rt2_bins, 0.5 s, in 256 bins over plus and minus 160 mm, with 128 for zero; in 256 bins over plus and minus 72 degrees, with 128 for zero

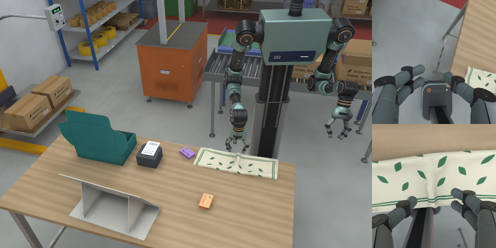R 320 -268 106, 0 0 -100, -28 -96 0, 56, tips 0 -37 146, 12 36 147, -12 37 147. L 420 192 289, 38 -14 -91, -3 -99 14, 31, tips 0 25 145, 12 -23 147, -12 -23 147. Base. Camera 1593 -466 1297, -78 -5 -62, -3 100 -4

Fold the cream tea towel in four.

0 129 128 113 128 127 129 117 128 123 128 128 134 128 128 133 128 128 128 128 128 128 128 193 128 128 128 128 128 128 128 128 128 128 128 128
